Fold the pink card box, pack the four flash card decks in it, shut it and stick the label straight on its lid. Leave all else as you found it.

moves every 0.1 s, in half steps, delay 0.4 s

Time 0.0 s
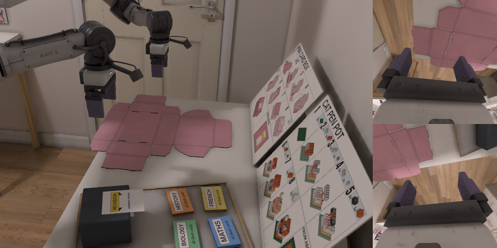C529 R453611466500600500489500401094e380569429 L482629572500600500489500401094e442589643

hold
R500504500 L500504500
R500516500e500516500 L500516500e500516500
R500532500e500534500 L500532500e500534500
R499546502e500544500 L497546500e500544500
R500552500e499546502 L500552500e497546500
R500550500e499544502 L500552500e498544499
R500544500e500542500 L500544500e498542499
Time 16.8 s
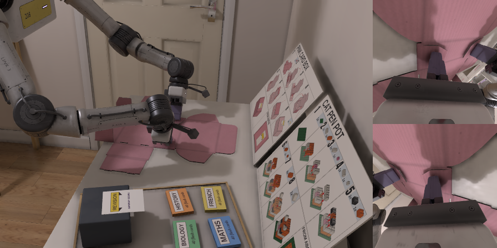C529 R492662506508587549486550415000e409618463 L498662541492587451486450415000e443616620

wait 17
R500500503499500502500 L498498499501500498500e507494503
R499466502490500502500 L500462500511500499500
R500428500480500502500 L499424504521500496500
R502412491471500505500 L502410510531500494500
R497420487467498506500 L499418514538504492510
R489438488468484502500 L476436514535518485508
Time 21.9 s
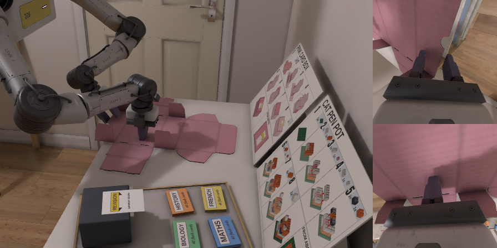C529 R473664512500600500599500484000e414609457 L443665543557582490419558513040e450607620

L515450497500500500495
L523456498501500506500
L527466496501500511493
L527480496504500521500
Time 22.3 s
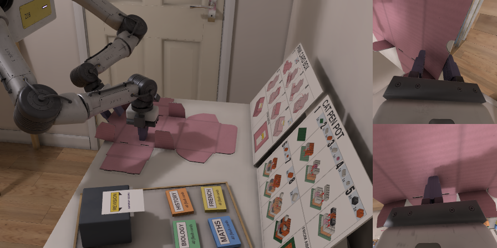C529 R473664512500600500599500483000e414609457 L445659543556582491419557513041e452604620

L525494497506498531493
L524502499507498536500
L523504498507500536493e509486505
L521506496505500535500
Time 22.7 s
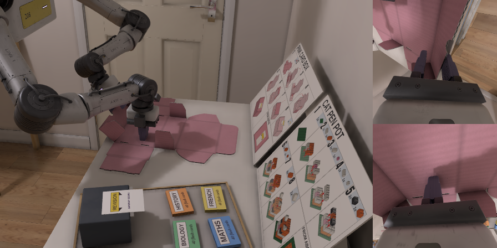C529 R473664512500600500599500483000e414609457 L450652542548587492414549515034e455600622

L520506498504498537493
L511510499505498538500
L506512502505500535494
L502510501504500521500
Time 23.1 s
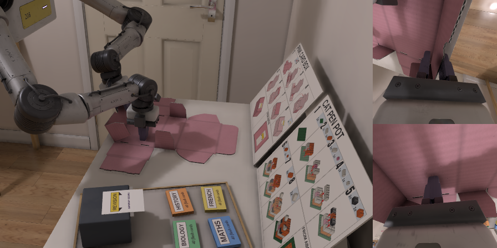C529 R473664512500600500599500483000e414609457 L453653541527596496405527517023e456598623

hold
hold
L502500501500500500497
hold
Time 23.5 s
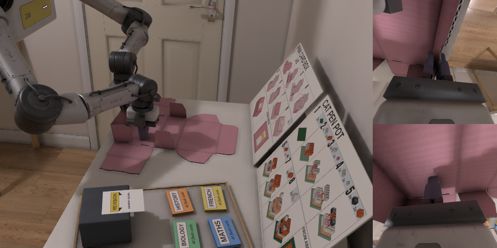C529 R473664512500600500599500483000e414609457 L455655541501600499401501517010e456599622

L500500503500498500497
hold
R497512500500500500519
R497476500
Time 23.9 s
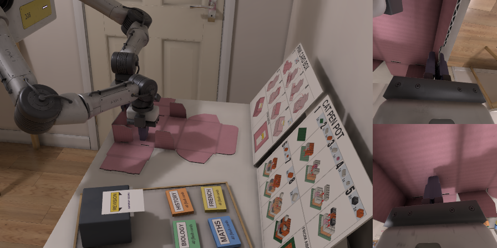C529 R473664512500600500599500483000e414609457 L455655541500600500401500517005e456599622

R498434499500500500539
R507406495 L499500502500498503504
R517408485500500500540
R540438470499500502540
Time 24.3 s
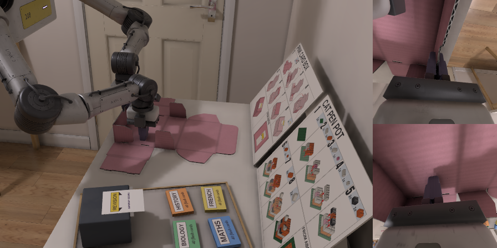C529 R473662512500600500599500483000e414609456 L456655541501600499401501517003e456599622

R562472452499500502540 L498502499
R575494442500500500540
R574500444501500498535
R546502465
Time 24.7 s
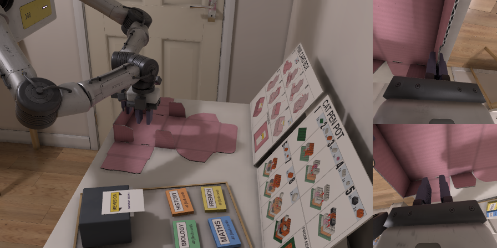C529 R477644509500600500599500483030e418601453 L456655541501600499401501516003e456599622

R514502489
Re504494498
hold
R500500500500500500500
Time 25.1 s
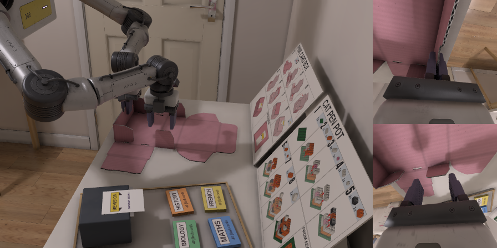C529 R491643498500600500599500483066e422598454 L456655541501600499401501516003e456599622

hold
R500502500
L499504502502502501500
hold
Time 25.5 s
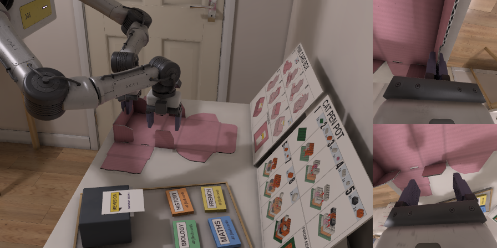C529 R491644498500600500599500483074e422597454 L456655541501600499401501516003e456599622

hold
R500536503 L499504502502500501500
R499568504
R489566507
R479538506
R472504506500498500500
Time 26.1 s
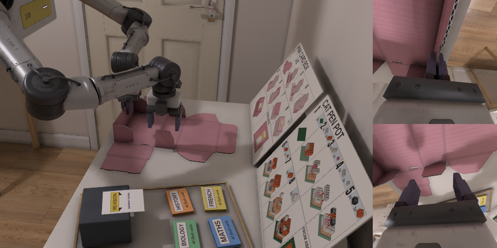C529 R492646498500600500599500483074e422598455 L456655541501600499401501516003e456599622

R465480505500498500494
R461472504
R458472507
R454478509500500503500 L504504501
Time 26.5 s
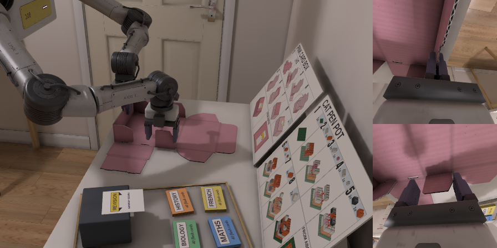C529 R488655500500600500599500484074e420602455 L455655541500600500402500517003e456599622

R451484509500500503493
R447494508
R444504509499500504493
R444512509
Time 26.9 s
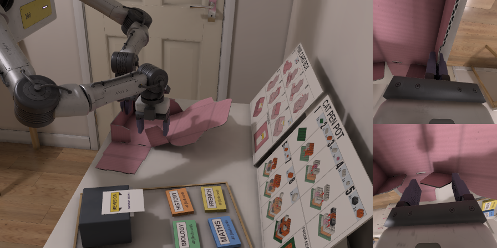C529 R480649501501600500599499484069e415600450 L455655541499600500402499519003e456599622

R447518508
R457522506
R471520505502500504500 L504504501501494498517
R483516502
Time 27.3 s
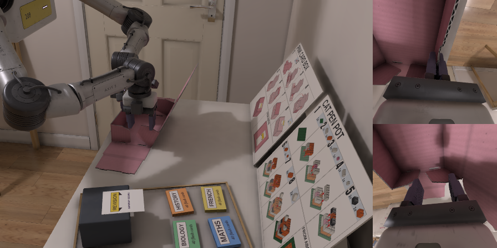C529 R471647502502600499599498484056e410601446 L455655541499600500402499519003e456599622

hold
hold
hold
hold
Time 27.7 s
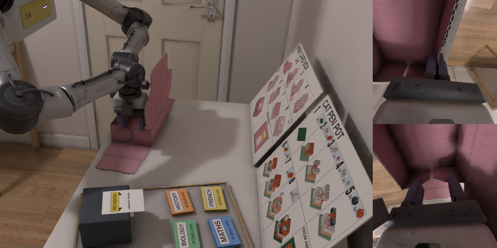C529 R466648503502600500599498484055e408602445 L455655541499600500402499520003e456599622

R489516501 L496494502
L493466502
L494440508500496500496
L507446529500476500500
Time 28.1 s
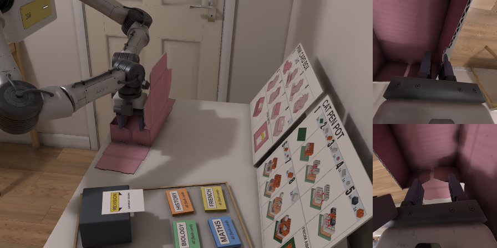C529 R465648503501600500599499484056e407602445 L456656541500600500401500517020e456599622

L523468554500456500493
L533488573500446500494e500494570
L537498579500442500495
L540502578500440503500
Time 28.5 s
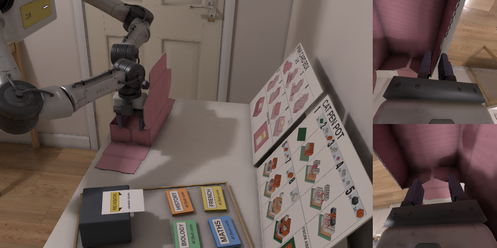C529 R465648503501600500599499484056e407602445 L457646543500600500400500510016e458595625

L538506577500440503500
L535510575500440500500
L533514573500440500497
L532520572500440500500
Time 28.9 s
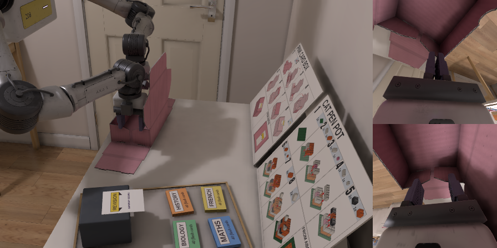C529 R465648503501600500599499484056e407601445 L465644559500600500406500467005e456595641

L527528571500440500500
L524534569500440500500
L524536569502440501500
L524538569502440501500e476508540
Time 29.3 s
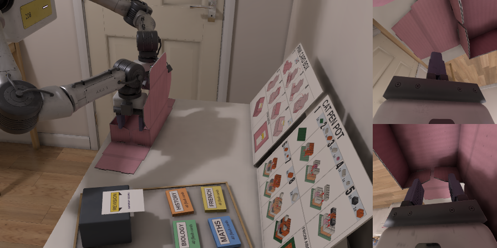C529 R465648503501600500599500484056e407601445 L474647575500600500430500429000e452597654

L522536562500444500500
L513522538501464498500
L501508514
hold
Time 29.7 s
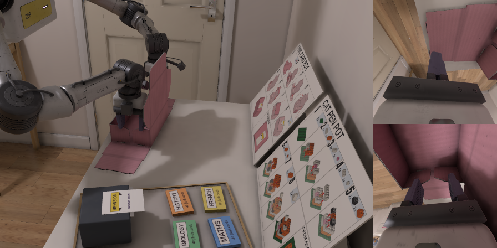C529 R465648503501600500599500484056e407601445 L480654590500600500469500405000e446600664

L494502501
hold
hold
L494500501
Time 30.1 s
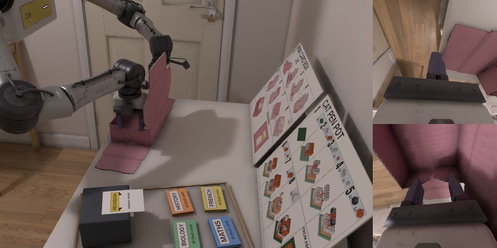C529 R465648503500600500599500484056e407601445 L482657595500600500484500401000e444601667

L492500501
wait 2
L496502502
hold
L498510499499502502500
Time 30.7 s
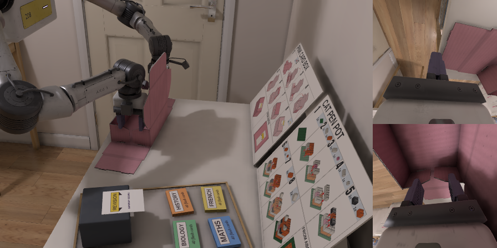C529 R465648503500600500599500484056e407601445 L481657594500600500484500401000e444601667

L505528494499508502500
L508540491500510500500
L502536494
L495526496
L493512489
L493500487
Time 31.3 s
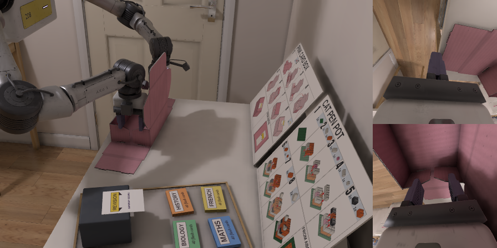C529 R465648503500600500599500484056e407601445 L482661593500600500480500402000e444603664

L493490489
L495476496499500502500
L493464492494500501500
L491460485490500502500
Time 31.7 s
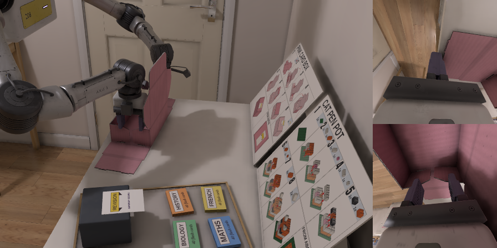C529 R465648503500600500599500484055e407601445 L483665591500600500479500402000e444604662

L490460477487500503500
L490464468485500503500
L487468462485500503500
L490478471485500503500
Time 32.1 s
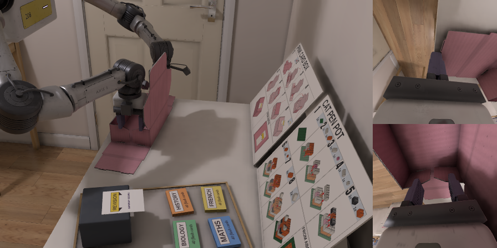C529 R465648503501600500599499484056e407601445 L482659590500600498479498402000e445602663

L496492505485500503500e492494522
L504514537486500504500
L507542549490500502500
L504552542494500501500
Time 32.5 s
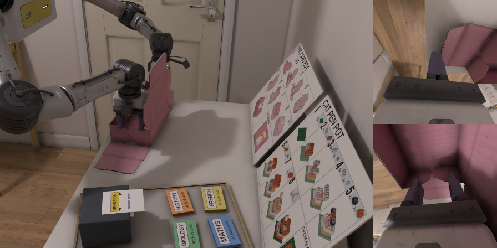C529 R465648503501600500599499484056e407601445 L481651585498599489479488403000e445602663

L500534523
hold
L496500502
hold
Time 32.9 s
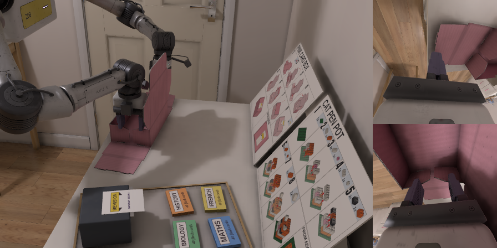C529 R465648503501600500599499484056e407601445 L483656591496598480479480404000e441603670

L496504502
L497514497
L494522495
L495524493
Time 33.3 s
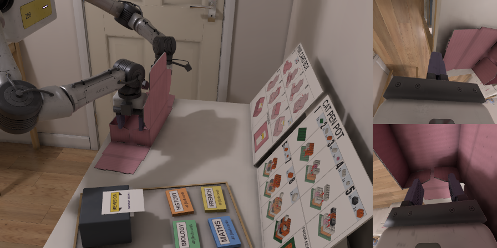C529 R465648503501600500599500484056e407601445 L483659593496598480479479404000e440603670

L495522493496502502500
L493512489490502502500
L492500488482500503500
L492488488472500506500
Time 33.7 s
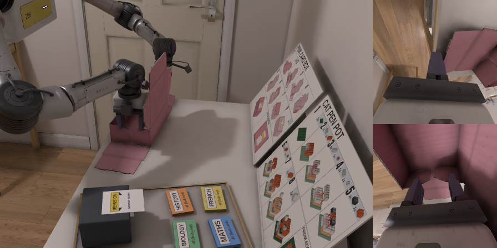C529 R465648503501600500599500484056e407601445 L483661592496598480479479404000e440604669

L493482489467500509500
L493484484464500509500
L491486480462500508500
L491488480462500508500
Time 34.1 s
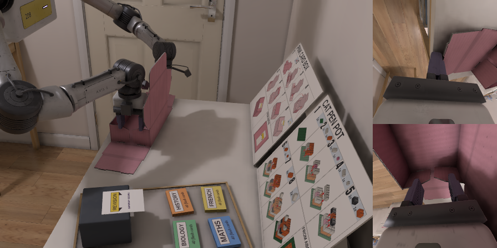C529 R465648503501600500599500484056e407601445 L482663589494595470479469407000e437606670

L491484480465500508508
L490476474468500508500
L486466466475500505530
L483454458485500503500e508498493
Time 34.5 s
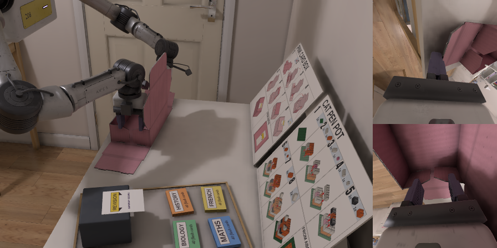C529 R465648503501600500599499484056e407601445 L481659586488583446482444419000e433609673

L478452444493500502540
L477464433499500502534
L476480424
L476496419
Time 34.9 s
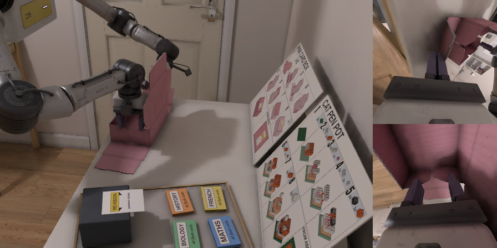C529 R465648503501600500599499484056e407601445 L480653580485569429485428432011e432611672

L478508423504500498500
L480514435515500497500
L485514452525502495500
L488514467531502494500
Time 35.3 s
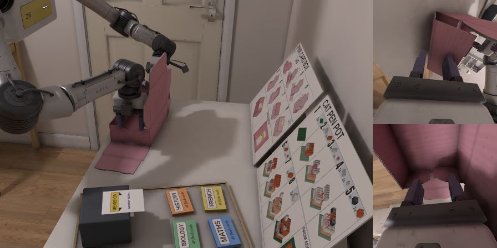C529 R465648503501600500599499484056e407601445 L476645565485568428486426434047e436612664

L491514480536500493500
L492514488538500492500
L494514495536500493496
L494516501536500493500
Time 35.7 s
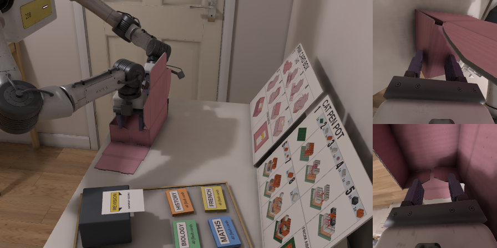C529 R465648503501600500599499484055e407601445 L473647553486575435484433427050e440613655

L497518503536500491490
L498520506536500491500e523478459
L498522506536500493488e522478456
L496528505536500493500
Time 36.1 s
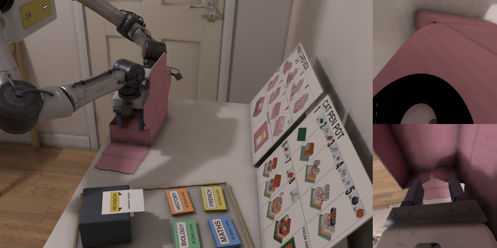C529 R465648503501600500599499484055e407601445 L473650549491591460481459411050e448608644

L496534505531500494500
L496540505521502496500
L496538505513500497482
L495520503506500499500
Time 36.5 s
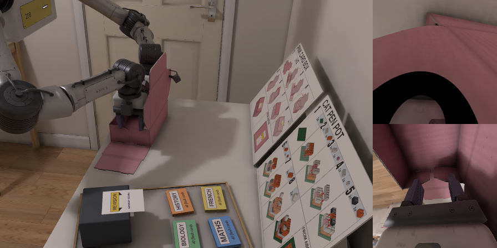C529 R465648503501600500599499484055e407601445 L473653550496598482479482404036e452604637

L494506501500502500490
L496500505500502500490
L497496507502500501490
L497494510
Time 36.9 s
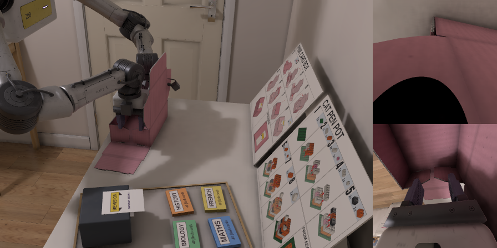C529 R465648503501600500599499484055e407601445 L473660551500600500479500402028e452604630

L497494510
L497496507500502500497
hold
hold
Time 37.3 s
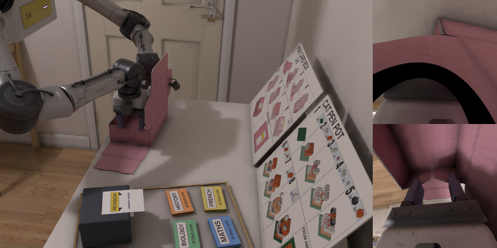C529 R465648503501600500599499484055e407601445 L473659552500600499479499402017e452604631

L498500506503500500493
L498500506503500500493
L497498503500502500495
L497498500499502502495
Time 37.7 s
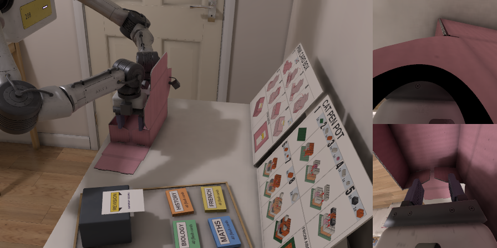C529 R465648503501600500599499484055e407601445 L473659553500600499479499402014e452604632

hold
hold
L497506503497502500508
L497514503
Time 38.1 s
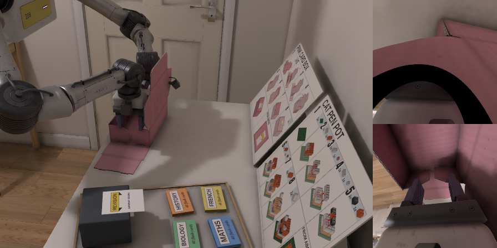C529 R465648503501600500599499484055e407601445 L473659553500600501479501402009e453604632

L497522503
L496530502
L496534502
L493534502
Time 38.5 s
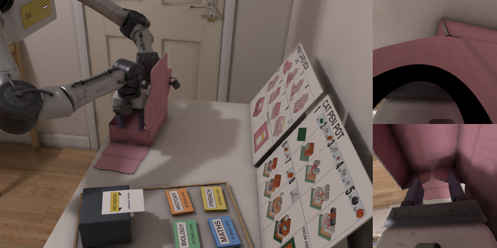C529 R465648503501600500599499484055e407601445 L473659553500600500479500402009e452604632

L493532502
L493534502
L493534502
L493536502
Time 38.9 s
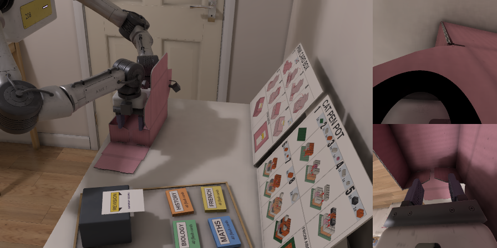C529 R465648503501600500599499484055e407601445 L474662553501600499479500402010e451605632

hold
hold
hold
R482492491500514503493 L493522502
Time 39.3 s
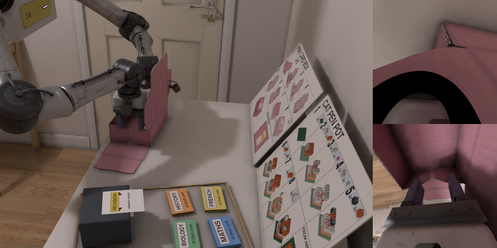C529 R465648503501600500599499484055e407601445 L474663553501600500479500402009e451605632

R475472480500530503500 L493512502
R474474469499546502500 L493508502
R476488460500558500493
R475500454500566500493
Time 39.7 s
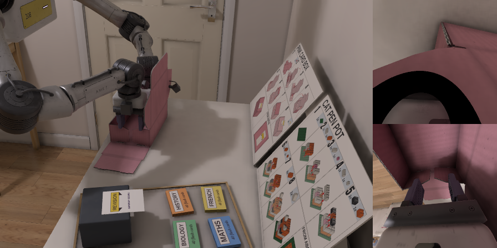C529 R464647503500600500598500480056e407601444 L474663553501600500479500402009e451606632

R477502453500568500493
R479508452500566500493
R482512449500566500493
R485520442500566500493
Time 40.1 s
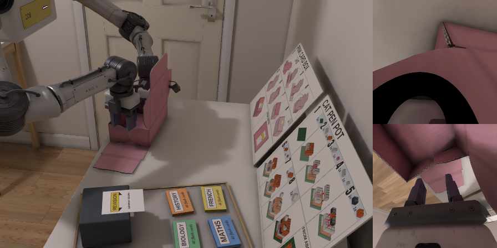C529 R459644494500600500582500443041e399600438 L474663553500600500479500402009e451606632

R490526436500566500493
R494532431500566500493
R498538429500566500493e469490485
R498540426500566500493
